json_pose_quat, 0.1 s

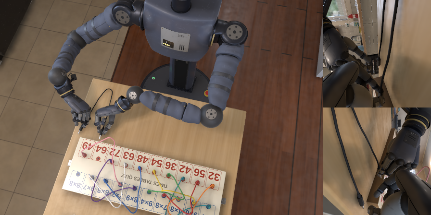R 548 -286 42, 72 6 -69, -3 100 5, 9, tips 15 30 124, 15 64 125, 6 43 74, -10 40 66, -22 39 59. L 545 -191 33, 82 -2 -57, -1 100 -5, 1, tips 14 -35 125, 16 -57 127, 7 -45 65, -10 -42 59, -22 -41 53. Base. Camera 842 189 1291, -35 -13 -93, -31 95 -1
{"right": {"position": [0.548, -0.286, 0.042], "rotation": [0.391, -0.004, 0.920, 0.031], "gripper": 0.009, "thumb": [0.015, 0.030, 0.124], "index": [0.015, 0.064, 0.125], "middle": [0.006, 0.043, 0.074], "ring": [-0.010, 0.040, 0.066], "little": [-0.022, 0.039, 0.059]}, "left": {"position": [0.545, -0.191, 0.033], "rotation": [0.463, -0.018, 0.886, -0.019], "gripper": 0.001, "thumb": [0.014, -0.035, 0.125], "index": [0.016, -0.057, 0.127], "middle": [0.007, -0.045, 0.065], "ring": [-0.010, -0.042, 0.059], "little": [-0.022, -0.041, 0.053]}, "base": [0.000, 0.000, 0.000]}

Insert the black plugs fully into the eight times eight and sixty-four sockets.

{"right": {"position": [0.548, -0.286, 0.036], "rotation": [0.406, 0.009, 0.913, 0.023], "thumb": [0.016, 0.030, 0.124], "middle": [0.006, 0.043, 0.075], "little": [-0.021, 0.039, 0.059]}, "left": {"gripper": 0.000, "thumb": [0.015, -0.044, 0.122], "index": [0.017, -0.049, 0.124], "middle": [0.007, -0.045, 0.066], "little": [-0.021, -0.040, 0.053]}}
